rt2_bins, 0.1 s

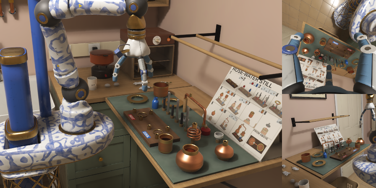R 240 -247 335, 3 0 -100, 1 100 0, 141, tips 0 -79 147, 68 39 147, -68 39 147. Base. Camera -116 -1215 708, 33 86 -38, 94 -35 3

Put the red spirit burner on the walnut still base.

0 142 124 120 129 124 125 38 128 129 128 127 128 128 129 128 128 128 128 128
